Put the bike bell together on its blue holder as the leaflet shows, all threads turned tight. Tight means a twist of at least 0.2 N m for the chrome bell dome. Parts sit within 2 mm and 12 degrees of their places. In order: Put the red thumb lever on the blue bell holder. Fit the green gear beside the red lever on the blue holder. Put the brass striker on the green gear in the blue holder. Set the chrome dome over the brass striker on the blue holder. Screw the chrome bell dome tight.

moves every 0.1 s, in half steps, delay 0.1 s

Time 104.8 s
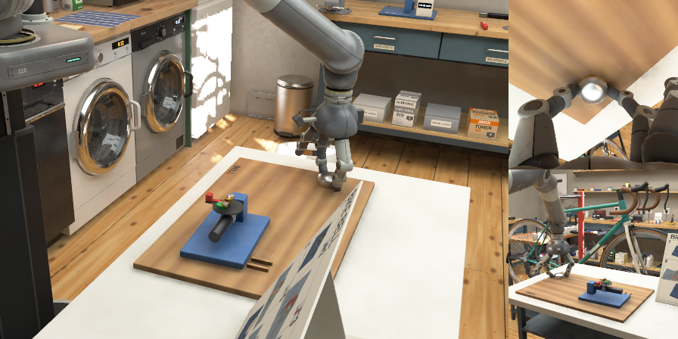C524 R548644567500600500470500595052t500460676i530620661m500536678r470621660e463526557

R500478500i500492506r500492506
R499466497i500492505m500480495r500492506
R492454483i500492505r500492505
R482444461i500492505r500492505
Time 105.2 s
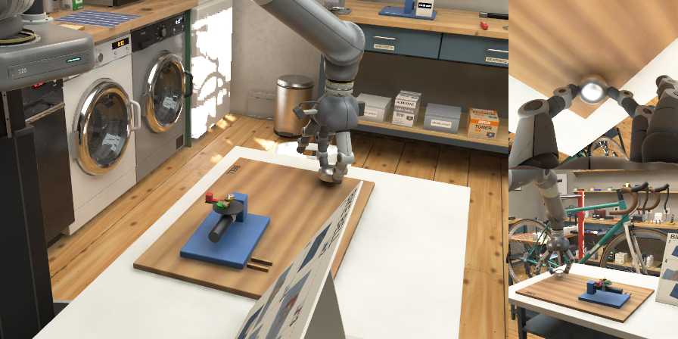C524 R548637566500600500470500595051t500461676i530609669m500535678r470610668e461520556

R468440435502498501500i500492505r500492505
R454444413502496501500i500492505r500492505
R444454400500496500500i500491504r500492504
R437462397500496500500
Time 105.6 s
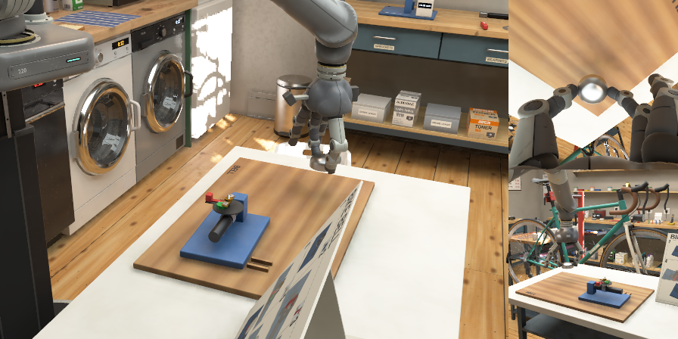C524 R538625548501600500467500595051t500461676i530599674m500535678r470601674e453506545

R429468400501496503500i500495502r500495502
R427470401501496503500
R423476403499496502500r500497501
R417480407499496502500
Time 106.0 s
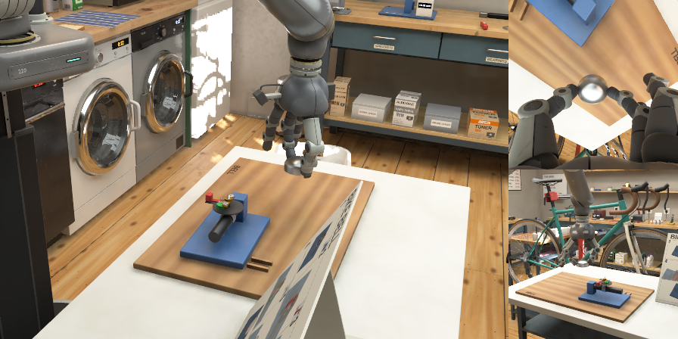C524 R524619529501600500464500593051t500461676i530595676m500535678r470596675e443496536

R411484411499496502500
R407488416500496500500
R412494427500496500500
R425498442
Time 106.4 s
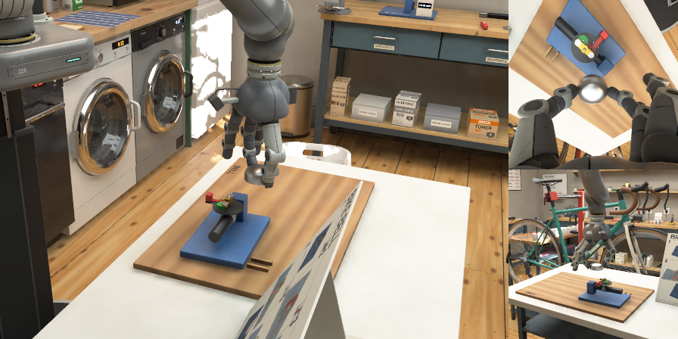C524 R504616509501600500461500592051t500461676i530594676m500535678r470594676e429487526

R446504460501498503500
R465510475501498503500
R481512485
R492508494
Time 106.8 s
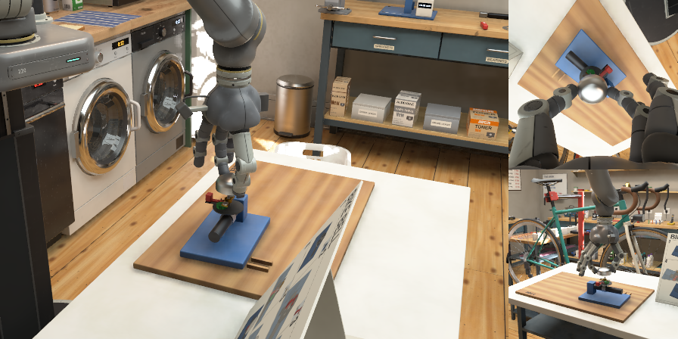C524 R493618501500600501460500592051t500461676i530594676m500535678r470594676e421483521

hold
hold
R497510497
R494518495
R494520495
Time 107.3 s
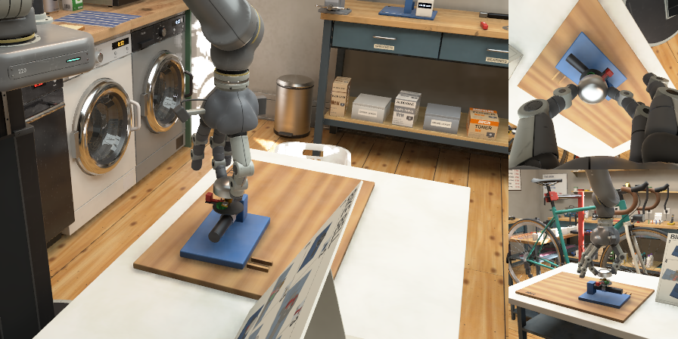C524 R492620500500600500460500592051t500461676i530594676m500535678r470594676e422485520

R497516497
R500510500
R502504501
R500502500
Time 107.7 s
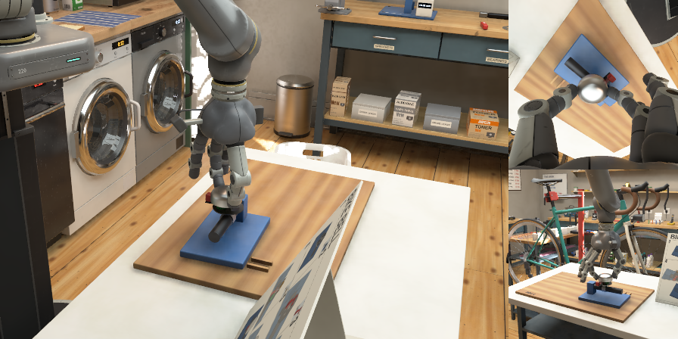C524 R492623500500600500460500592051t500461676i530594676m500535678r470594676e423486519

hold
hold
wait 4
R501500503t500511498m500483496
R505500504t500510498m500486497
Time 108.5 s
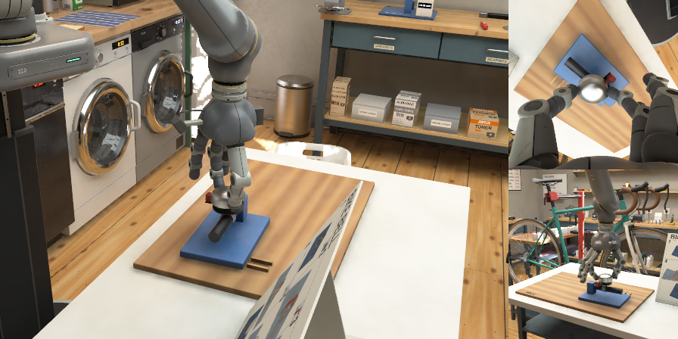C524 R492623500500600500460500592051t500461676i530594676m500535678r470594676e423486519

R505500504t500508498m500488497
Rt500508499m500489498
R499502502t500507499
R500504500m500490498
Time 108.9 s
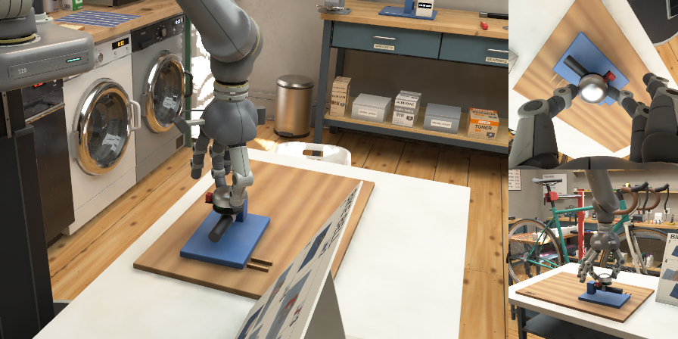C524 R492623501500600500460500592052t500460676i530594676m500536678r470594676e423486520

R500504500t500506499
R499504502i500501500m500492498r500501500
R499506502i500502499r500502500
Ri500502499r500502499
R500504500i500502499m500493499r500502499
hold
Ri500502499r500502499
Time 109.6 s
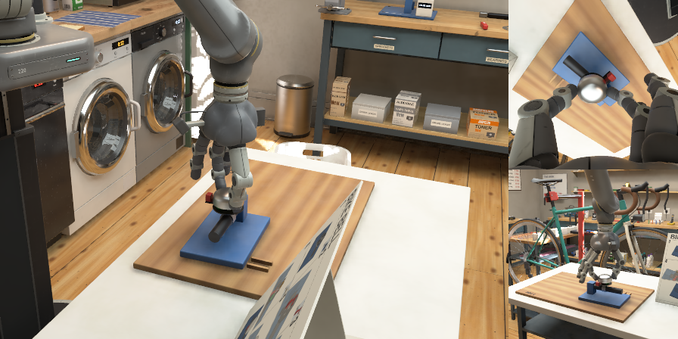C524 R492624501500600500460500592051t500460676i530597675m500535678r470597675e424486519

Ri500502499r500502499
Ri500502499
R499504502500510500500
R499504502500528500500
R502504501500554500500
R502504501500580500500
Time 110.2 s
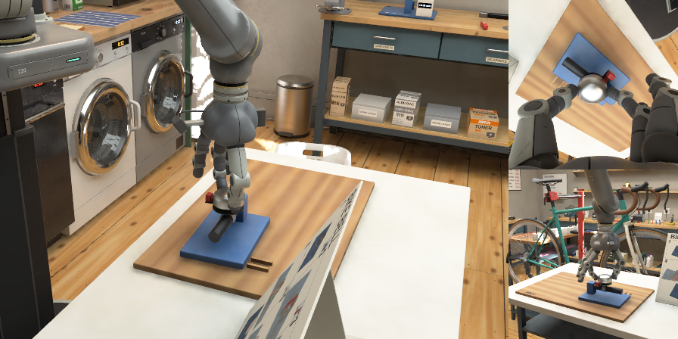C524 R492624501500600500469500595051t500460676i530598674m500535678r470598674e424486520

R500504500500596500500
R500504500500600500500e524494539
R500504500499602502500
R500504500499602502500
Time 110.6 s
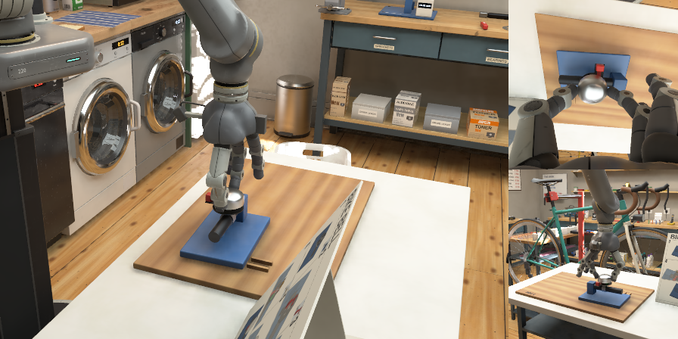C524 R493624501500600500545500589051t500460676i530599674m500535678r470599674e429485529

R501504498500602500500
R499504497500600500500
R498504499500588500500
R498504499500568500500
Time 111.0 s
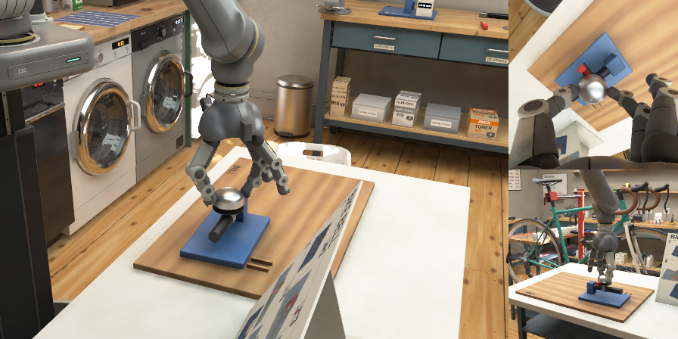C524 R493624501500600500591500541051t500461676i530599674m500536678r470599674e432484534

R498504499499544502500
R498504499499520502500
hold
hold
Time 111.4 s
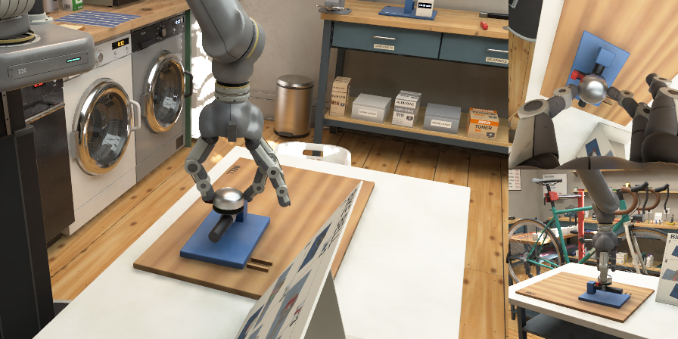C524 R493624501500600500600500507051t500461676i530599674m500536678r470599674e434484537

R500500500
hold
hold
hold
R500500500
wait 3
Rt500505499i500501500r500501500
Rt500502500m500496500
Rt500499500i500499500m500501500r500499500
Rt500498500i500499500m500502500r500499500
Rt500498500m500502500
hold
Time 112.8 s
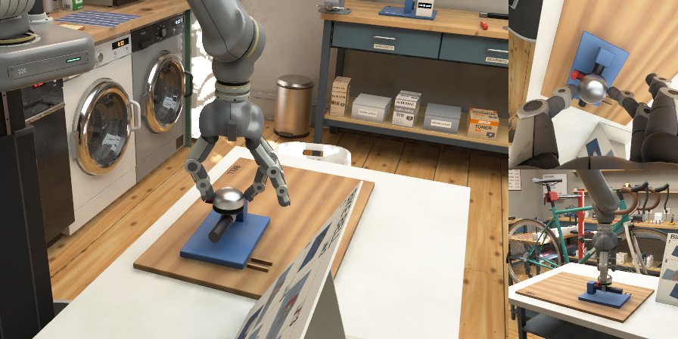C524 R493624501500600500600500507055t500459676i530598674m500537678r470598674e434484538

hold
R500494500
R498484499
R498482499500482500500i500507496m500501500r500507496
R498490499500454500500i500514492r500514492
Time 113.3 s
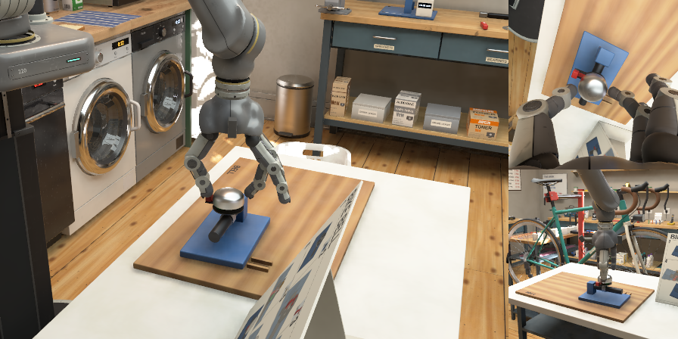C524 R493622501500600500600500509055t500459676i530599674m500538678r470599674e433483538

R500500500500430500500i500516490r500516490
R500502500500414500500i500514491m500501500r500514491
R497500501500408500500i500511492r500511492
R497500501500406500500i500508494r500508494
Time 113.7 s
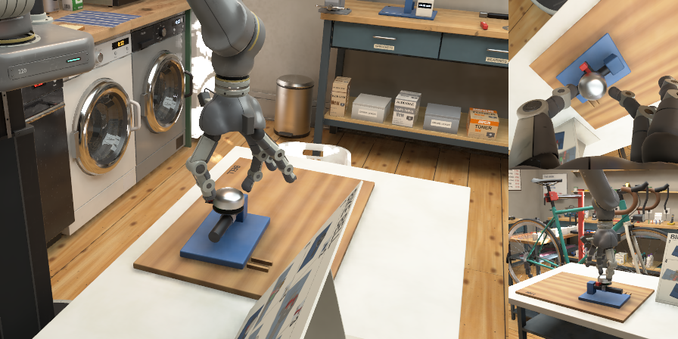C524 R493621501500600500579500561056t500459676i530616664m500539678r470616664e430483533

R500500500500406500500i500507495r500507495
R500500500500406500500
R500500500500406500500
R497500501500406500500
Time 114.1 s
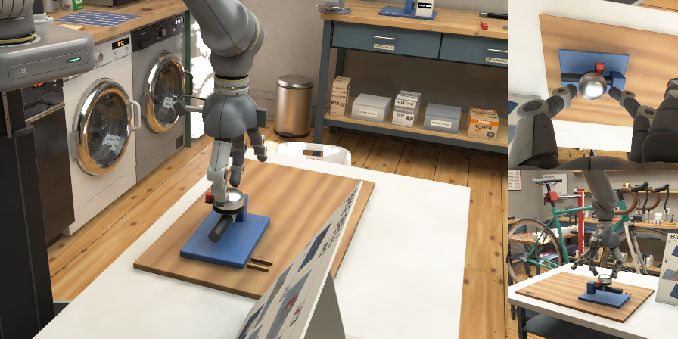C524 R493621501500600500517500599057t500459676i530624657m500539678r470624657e426483527

R498500499500416500500
R500500500502432501500
R500500500500456500500
hold
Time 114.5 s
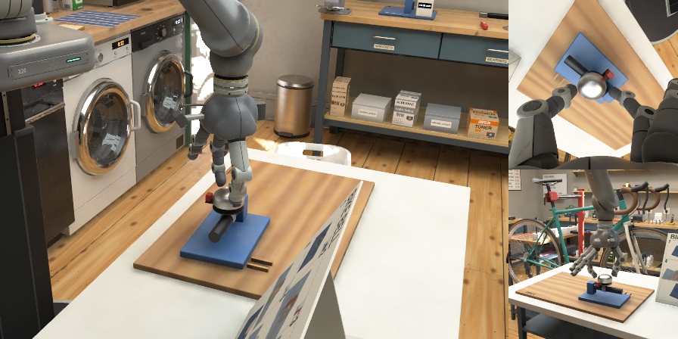C524 R492621501500600500456500590057t500459676i530624657m500539678r470624657e422485520

R500498500500498500500
hold
R500500500t500501500m500499500
R500504500t500509500m500491500
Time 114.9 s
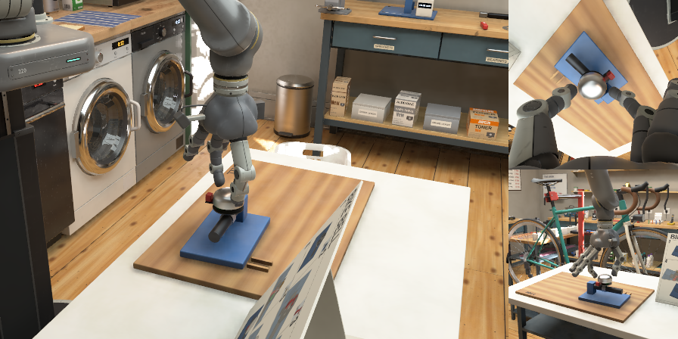C524 R492621501500600500455500589057t500459676i530624657m500539678r470624657e422485520

R500506500t500503499m500495499
R500506500t500512497i500497503m500483496r500497503
Rt500501500i500500499m500495500r500500499
R499500502500512500500t500501500i500501499m500500501r500501499
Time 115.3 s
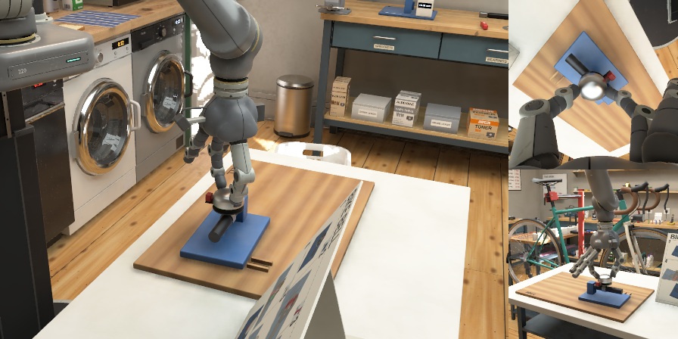C524 R492622501500600500456500590042t500465675i530623658m500530677r470623658e423485520

R500500500500532500500t500504500i500499501m500496500r500499501
R500502500500560500500t500506499i500496503m500494498r500496503e515496525
R500502500500590500500i500495505r500495505
R502502501500608500500
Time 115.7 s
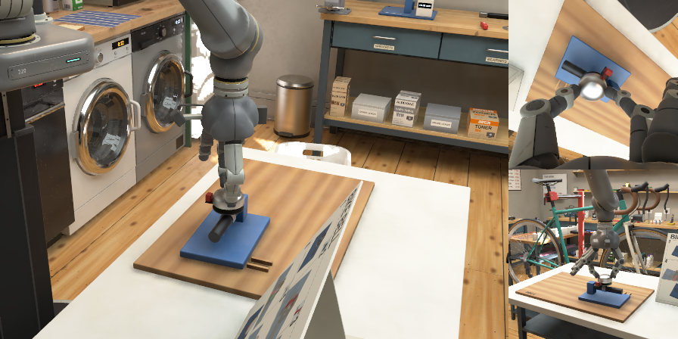C524 R492622501500600500489500599042t500465675i530621660m500531677r470621660e424485523

R502502501500612500500i500497502m500494499r500497502
R500500500500612500500i500498501r500498501
R500500500500610500500
R501502498500610500500i500499501m500493499r500499501
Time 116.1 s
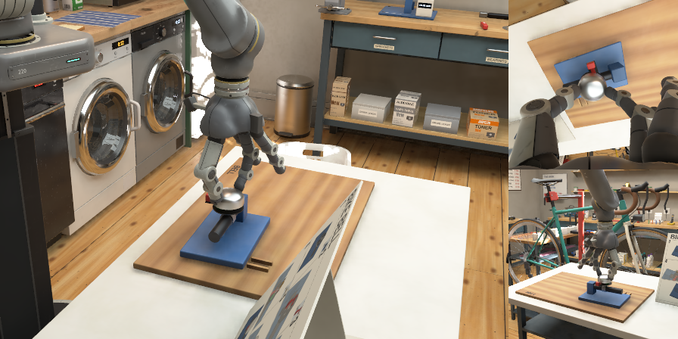C524 R493622501500600500569500572042t500465675i530617663m500531678r470617663e429483530

R501502498500612500500
R498502499500612500500
R498502499500612500500
R498502499500612500500e524504539
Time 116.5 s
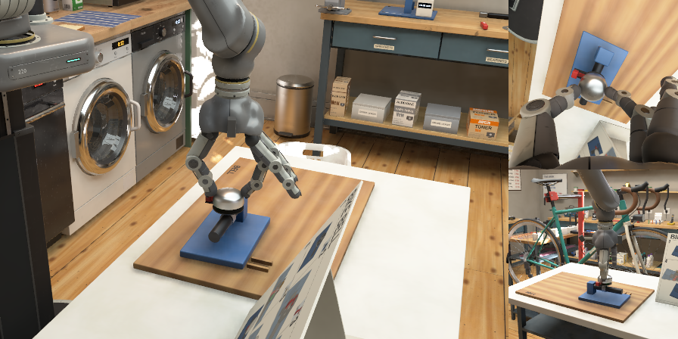C524 R493622501500600500600500494042t500466675i530617663m500531678r470617664e433483538

R496502498500612500500
R496502498500610500500
R496502498500610500500
R496502498500612500500m500492498
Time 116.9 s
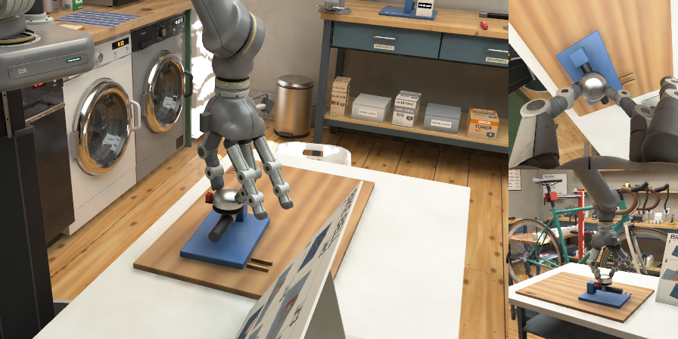C524 R493622500500600500560500420041t500466675i530617664m500531678r470617664e438484546

R496502500500612500500
R496502500500612500500m500493498
R497504501500610500500e527522547
R497504501500610500500t500504500
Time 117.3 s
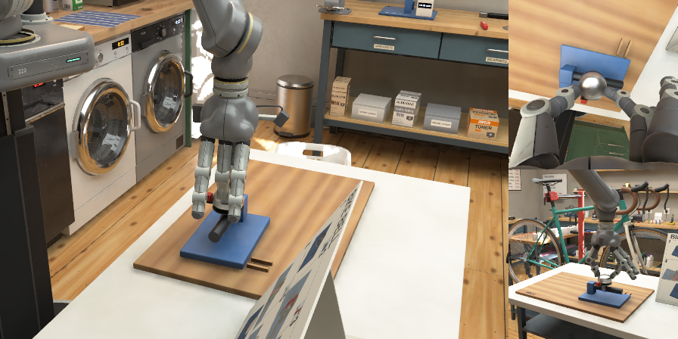C524 R492622500501600500476500403039t500466675i530617664m500529677r470617664e442487555

R497504503499612502500
R497504501502612501500
R499504502500610500500
R499504502499610502500
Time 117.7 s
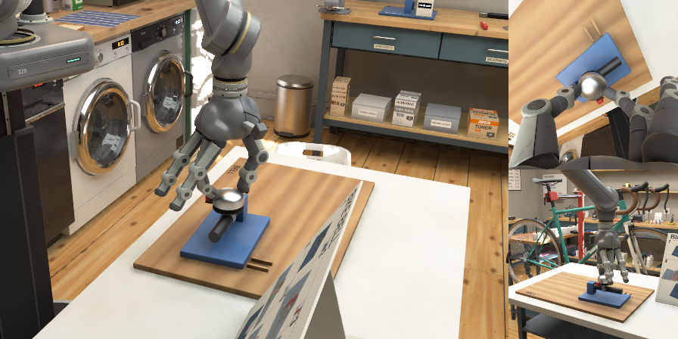C524 R492622500501600500411501455039t500466676i530617664m500528677r470617664e448492565

R499504502500612500500
R499506502500612500500t500505499m500495499
R499506502502610501500
R499506502500600500500
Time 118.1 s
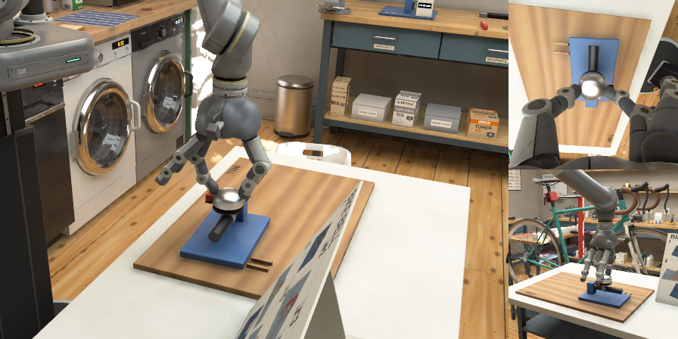C524 R492622501501600500408501540038t500467676i530617664m500528677r470617664e453500575

R499506502499580502500
R498504499501550503500
R498506499502520501500
R498506499500504500500
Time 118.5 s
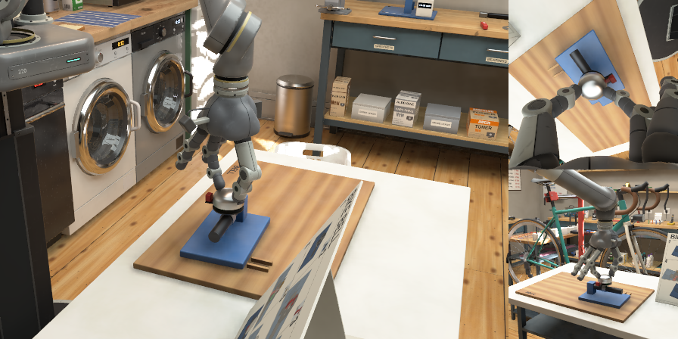C524 R493622501500600500440500580037t500467676i530617664m500528677r470617664e456507581

hold
Rm500494499
R497504501t500502500m500497500
R497500501t500499500m500501500
R498498499500478500500t500498500m500502500
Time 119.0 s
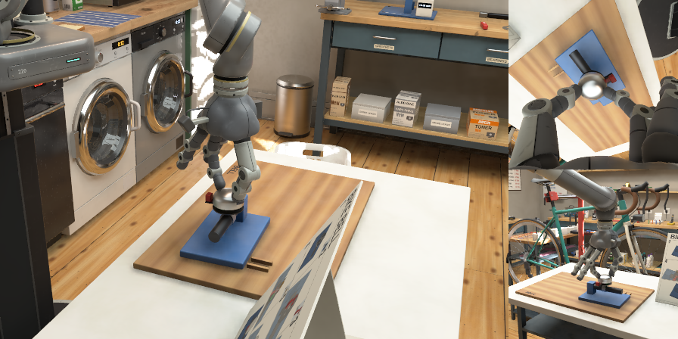C524 R492621501500600500441501581037t500467676i530617664m500528677r470617664e456507581

R498500499500446500500t500497500m500504500
R496500498502418501500t500496500m500505500
R498500499502400501500t500496500i500502498r500502498
R500500500500392500500m500503500
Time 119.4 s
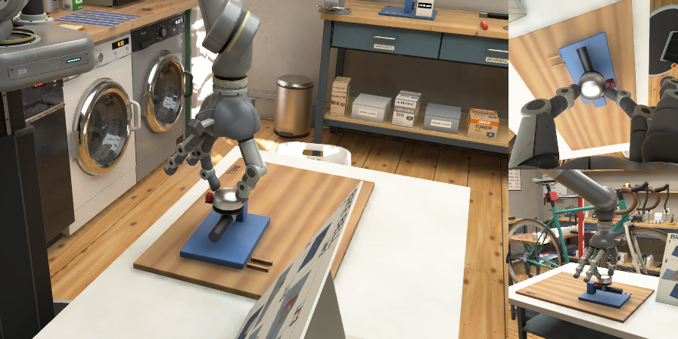C524 R492621501500600500415500553043t500465676i530617664m500531677r470617664e454502577

R500500500500392500500i500504497r500504497
R499500497500392500500i500505496m500502501r500505496
R499500497500390500500i500505496m500502501r500505496e480472462
R501498498500390500500
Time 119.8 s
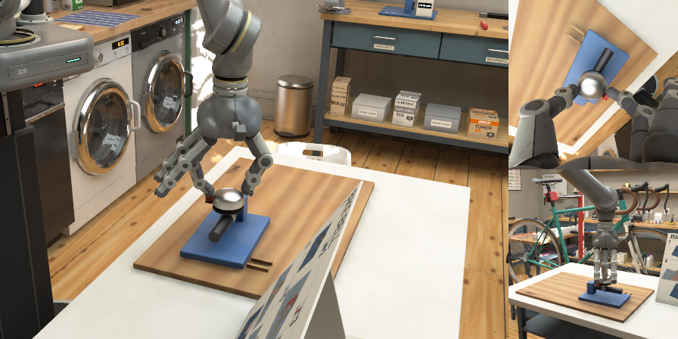C524 R492621500500600500404500472048t500462676i530621660m500534677r470621660e449494568

R502498501500392500500i500502498r500503498
R500500500500392500500i500502499
R499500497500392500500
R501500498500392500500
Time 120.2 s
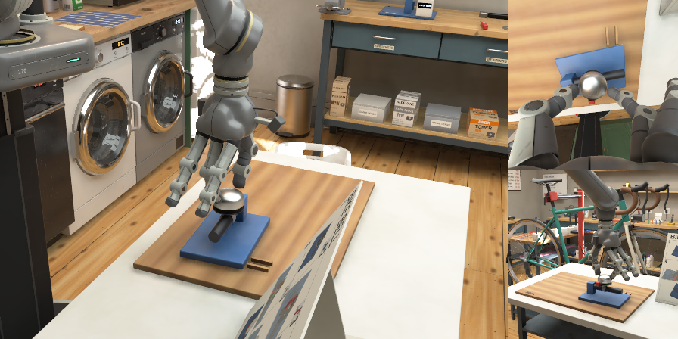C524 R492621500500600500459500409050t500462676i530624657m500535678r470625657e445489559

R502500501500392500500r500502498
R502500501502392501500r500502498
R500500500502392501500
R500498500500392500500
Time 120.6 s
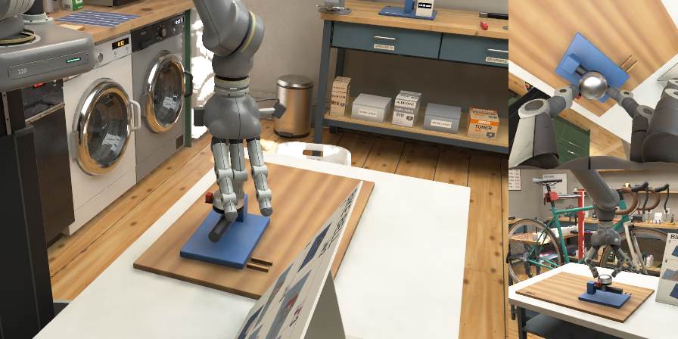C524 R493621500500600500551500414050t500462676i530624658m500535678r470623659e438485547

R499498502500392500500
R499500502500392500500r500503497
R500500500500392500500
R499500502502390501500e484498468
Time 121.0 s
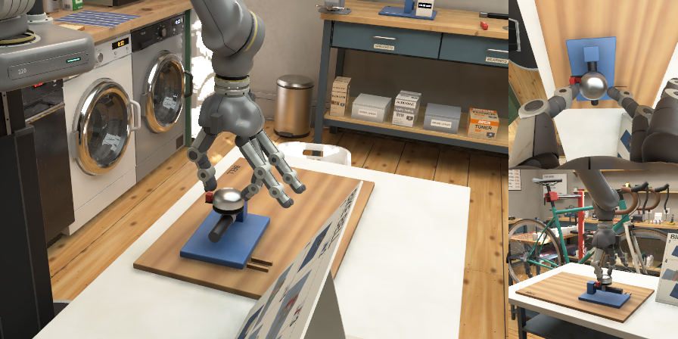C524 R493621500500600499598500481050t500462676i530624658m500535678r470623659e433483539

R499500502502392501500
R499502502500392500500
R500500500500392500500
R500500500500392500500
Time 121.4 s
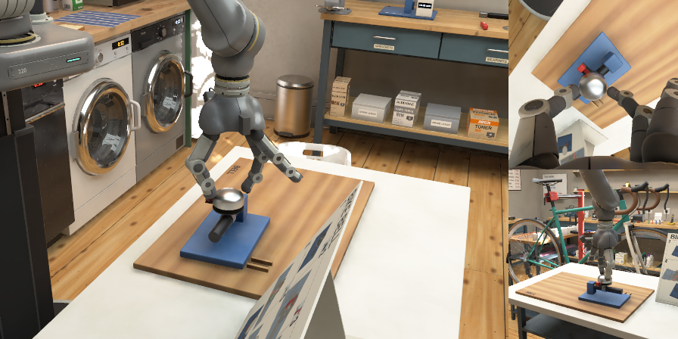C524 R493621501500600500585500553050t500462676i530623658m500535678r470622659e430483534

R497500501500392500500
R497500501500392500500
R498500499500392500500
R498500499500402500500
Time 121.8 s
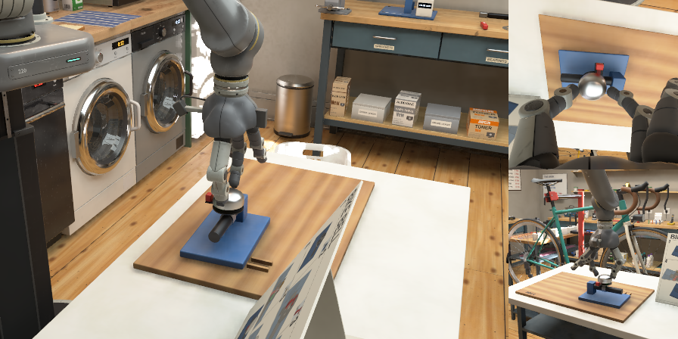C524 R492621501500600500516500599050t500462676i530623658m500535678r470622659e426483526

R500500500500420500500
R500500500500450500500
R500500500500482500500
hold
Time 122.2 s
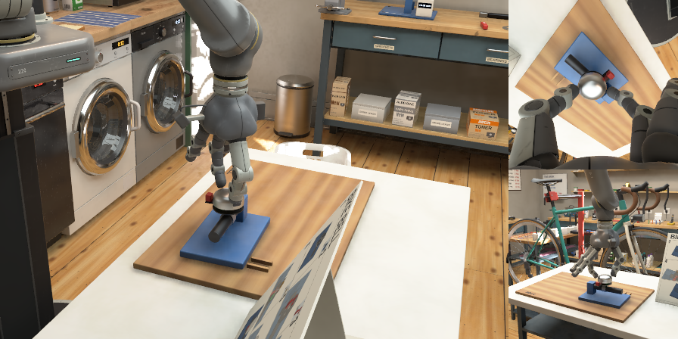C524 R492621501500600500455501589050t500462676i530623658m500535678r470622659e422485520

hold
Rt500501500m500499500r500502498
R500504500t500505500m500495500
R500506500500502500500
R500506500500518500500t500505500m500495500r500503497
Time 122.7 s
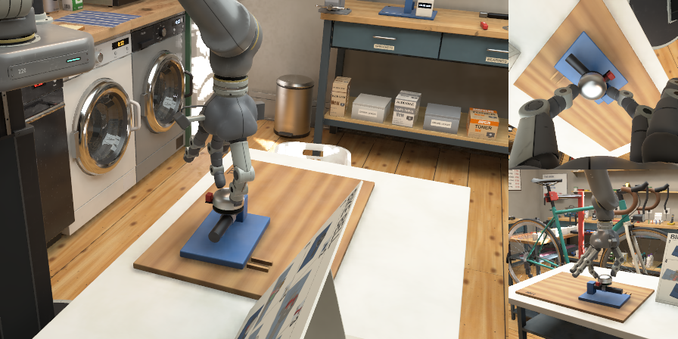C524 R492622501500600500456500590046t500464676i530623658m500533678r470622660e423485520

R499502502502542501500t500501500m500499500
R499502502502574501500t500505499i500499500m500492498r500502498
R500504500500600500500i500498501r500501499e523494537
R502502501500610500500t500506499i500498501r500500499
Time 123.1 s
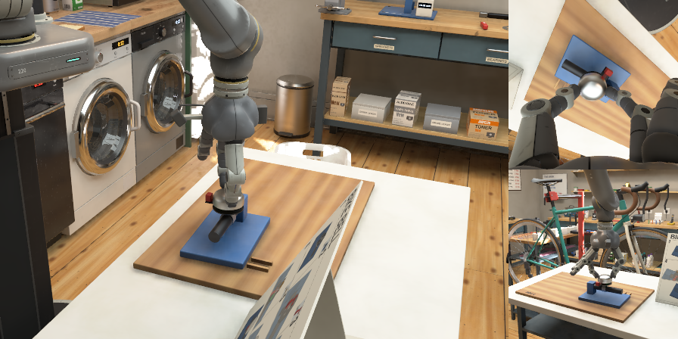C524 R492622501500600500487500599043t500465676i530623659m500531678r470621660e424485522

R500502500500612500500t500505499i500501499r500501499
R500502500500612500500r500501499
R500502500500612500500
R500502500500612500500i500504497
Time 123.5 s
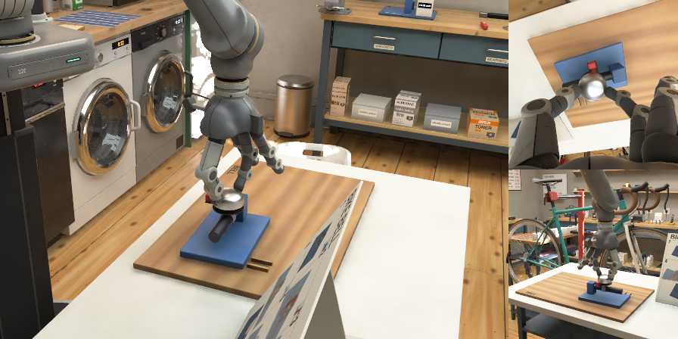C524 R493622501500600500567500574041t500466676i530616664m500530677r470617663e429483531

R500502500500612500500
R499502497500612500500
R498502499500612500500
R498502499500612500500
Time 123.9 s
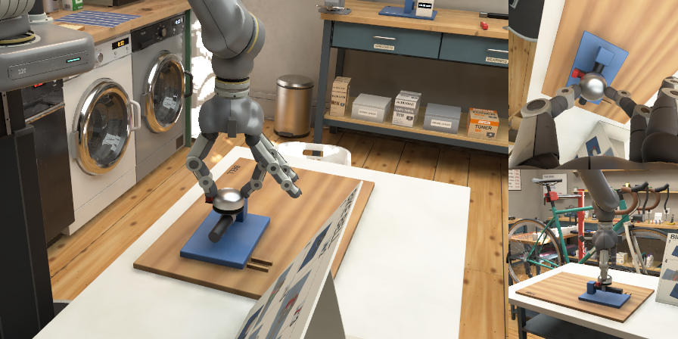C524 R493622500500600500599500486041t500466676i530620662m500530677r470617664e435484541

R498504499500612500500
R498504499500612500500e527510543
R496502498500612500500
R496502498500612500500
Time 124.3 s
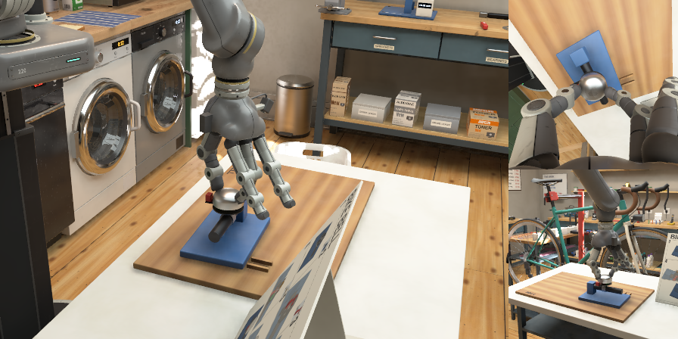C524 R493622500500600500552500415041t500466676i530620661m500530677r470617664e440485550

R496504500500612500500
R496504500500612500500
R497504501500612500500
R497504501500612500500
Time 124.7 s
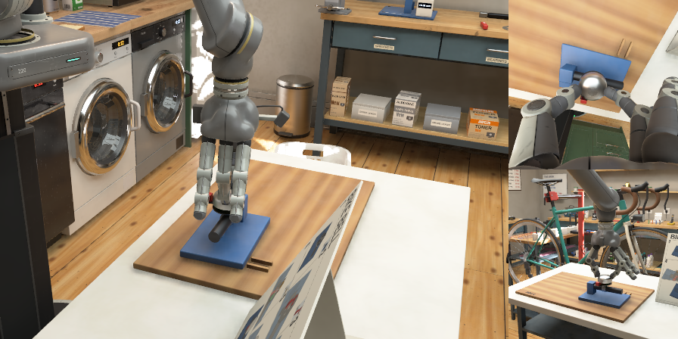C524 R493622500500600500468500405040t500467675i530620661m500530677r470617664e445489558

R497504501500612500500
R497504501500612500500e529534548
R497504501500612500500
R499504502500610500500
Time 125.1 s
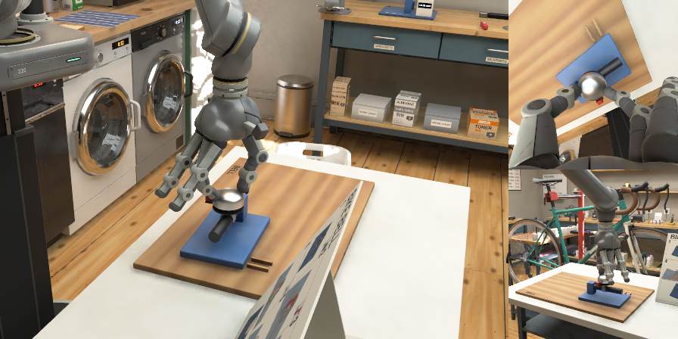C524 R492622500501600500407501463039t500467676i530620661m500529677r470617664e450495569

R497504501502612501500
R499504502502612501500
R499504502499608502500
R499504502499592502500
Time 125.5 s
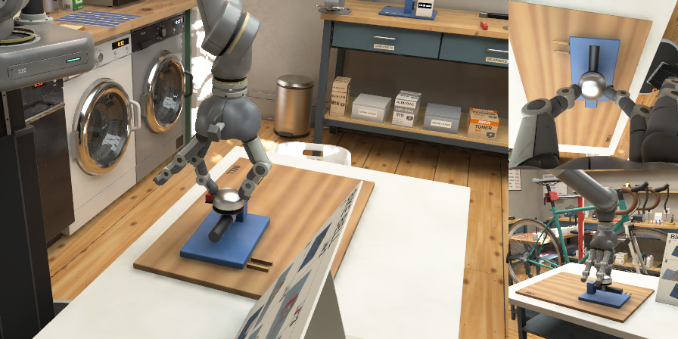C524 R492622501501600500407501537039t500467675i530620661m500529677r470617664e454501576

R499504502500570500500
R498504499500538500500
R498504499502512501500
hold
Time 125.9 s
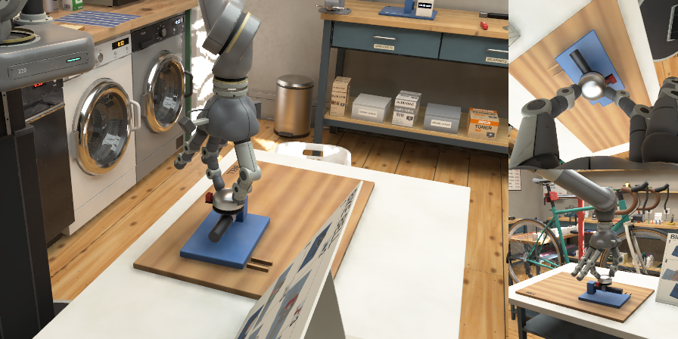C524 R492622501501600499440501580038t500467675i530620661m500529677r470617664e457508581

hold
R497500501m500497500r500503498
R497498501499494502500t500501500m500499500r500501499
R498498499500466500500t500499500m500501500r500501500
